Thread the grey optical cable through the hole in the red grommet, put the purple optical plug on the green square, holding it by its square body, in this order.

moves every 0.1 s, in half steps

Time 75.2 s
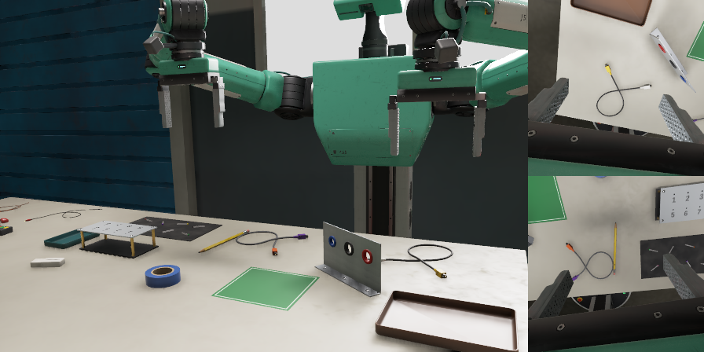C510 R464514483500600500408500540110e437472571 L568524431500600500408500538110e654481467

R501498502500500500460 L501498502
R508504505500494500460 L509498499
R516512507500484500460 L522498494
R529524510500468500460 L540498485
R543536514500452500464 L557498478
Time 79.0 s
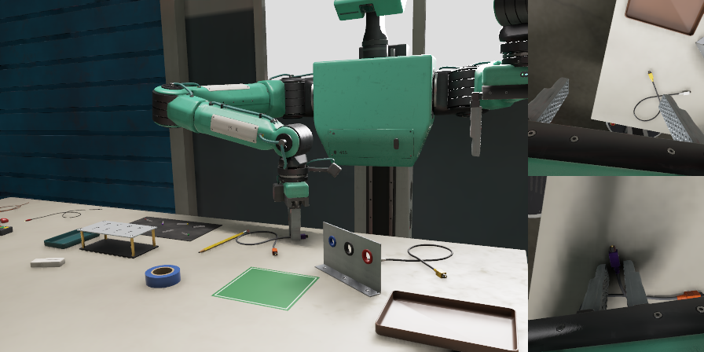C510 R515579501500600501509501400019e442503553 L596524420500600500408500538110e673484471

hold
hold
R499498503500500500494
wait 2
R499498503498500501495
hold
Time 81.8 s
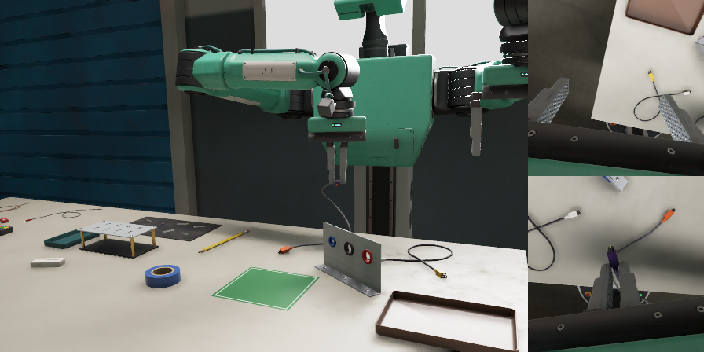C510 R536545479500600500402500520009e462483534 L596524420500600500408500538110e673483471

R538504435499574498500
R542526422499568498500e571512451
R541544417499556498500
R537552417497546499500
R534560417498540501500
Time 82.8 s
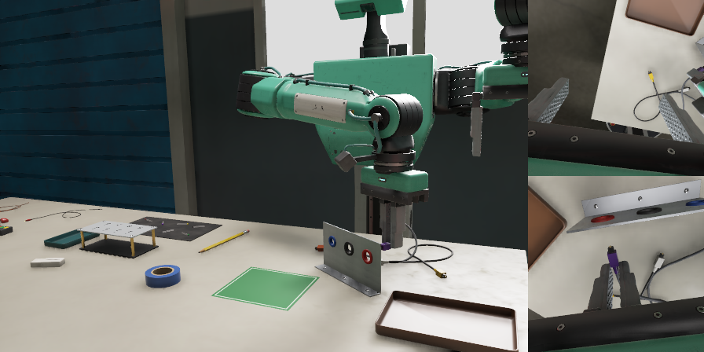C510 R553565440500600500452500588009e499498515 L596524419500600500408500538110e673483471

R486502488
hold
R497498502
Re510496497
hold
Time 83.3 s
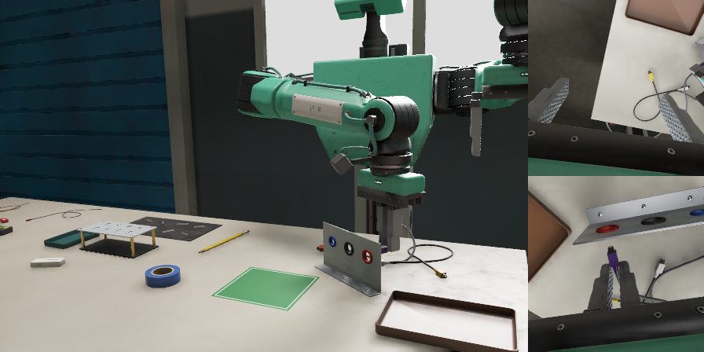C510 R551566437500600499453501588009e500498515 L596524420500600500408500538110e673483471

hold
hold
hold
hold
hold
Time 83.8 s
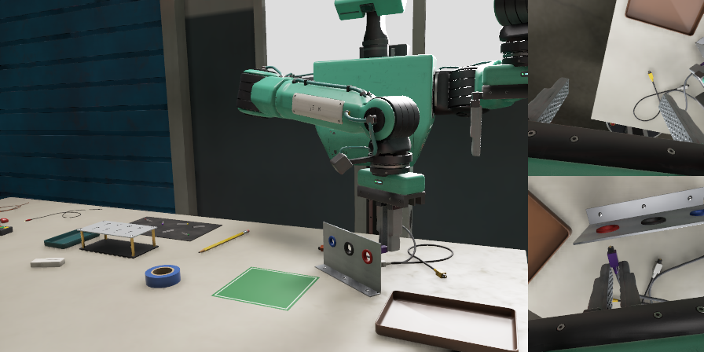C510 R551566437500600499453501588009e500497515 L596524420500600500408500538110e673483471

hold
hold
hold
hold
hold
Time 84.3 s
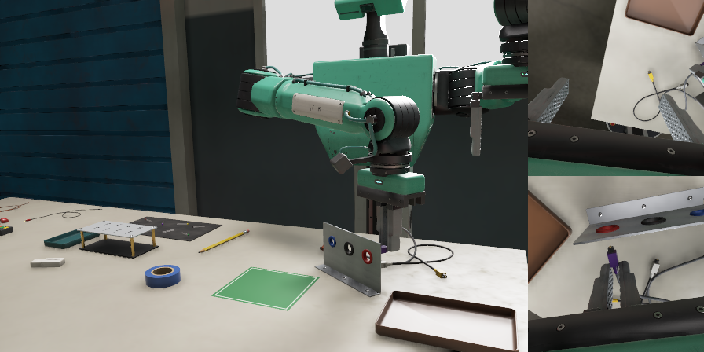C510 R551566437500600499453501588009e500497515 L596524420500600500408500538110e673483471

hold
hold
hold
hold
hold
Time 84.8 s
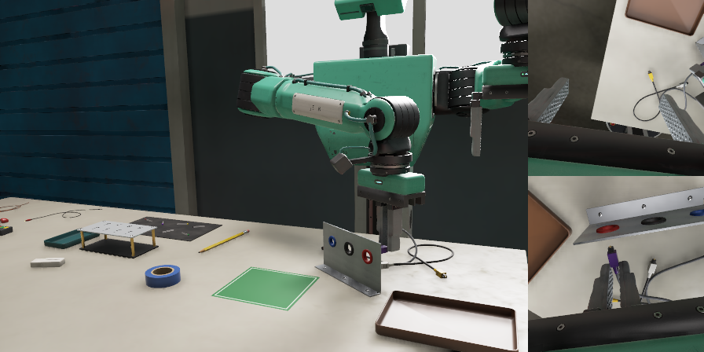C510 R551566437500600499453501588009e500497515 L596524420500600500408500538110e673483471

hold
hold
hold
hold
hold
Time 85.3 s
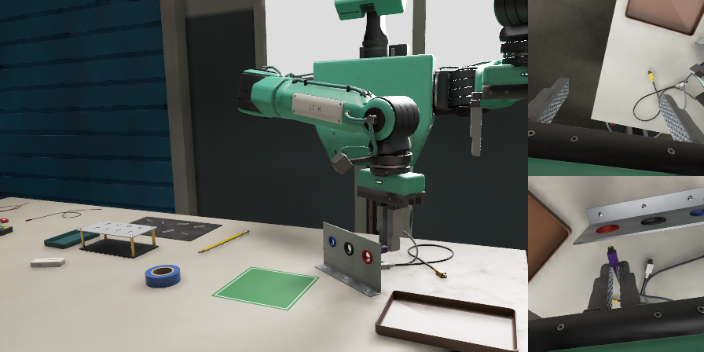C510 R551566437500600499453501588009e500497515 L596524420500600500408500538110e673483471

hold
hold
hold
hold
hold
